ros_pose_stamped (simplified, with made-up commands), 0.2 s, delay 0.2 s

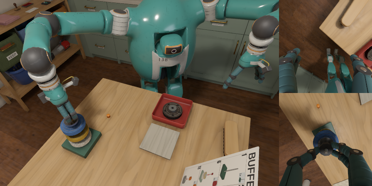R 449 -496 184, 0 1 -100, 87 50 0, 26, tips 0 -22 145, 12 22 146, -12 22 146. L 445 199 150, 1 0 -100, 0 -100 0, 126, tips 0 75 145, 12 -74 147, -12 -74 147. Base. Camera 919 -295 690, -70 10 -71, 21 97 -8
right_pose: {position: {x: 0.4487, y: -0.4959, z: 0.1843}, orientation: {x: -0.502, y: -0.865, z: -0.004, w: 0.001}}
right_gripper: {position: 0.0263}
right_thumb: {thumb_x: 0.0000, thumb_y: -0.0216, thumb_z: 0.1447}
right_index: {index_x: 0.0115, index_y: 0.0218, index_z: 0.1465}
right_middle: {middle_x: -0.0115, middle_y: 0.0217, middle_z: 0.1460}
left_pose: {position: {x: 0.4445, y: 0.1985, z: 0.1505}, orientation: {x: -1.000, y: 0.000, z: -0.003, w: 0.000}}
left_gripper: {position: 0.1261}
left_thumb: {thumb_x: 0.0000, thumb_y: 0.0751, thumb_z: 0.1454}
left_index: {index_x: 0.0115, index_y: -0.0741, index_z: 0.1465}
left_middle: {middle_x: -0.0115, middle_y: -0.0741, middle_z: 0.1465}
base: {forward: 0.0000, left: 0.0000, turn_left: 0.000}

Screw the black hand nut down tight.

right_pose: {position: {x: 0.4489, y: -0.4962, z: 0.1844}, orientation: {x: -0.546, y: -0.838, z: -0.004, w: 0.001}}
right_gripper: {position: 0.0113}
right_thumb: {thumb_x: 0.0000, thumb_y: -0.0113, thumb_z: 0.1419}
right_index: {index_x: 0.0115, index_y: 0.0137, index_z: 0.1439}
right_middle: {middle_x: -0.0115, middle_y: 0.0142, middle_z: 0.1438}
left_pose: {position: {x: 0.4447, y: 0.1984, z: 0.1504}, orientation: {x: -1.000, y: 0.000, z: -0.002, w: 0.000}}
base: {forward: 0.0001, left: -0.0001, turn_left: 0.000}
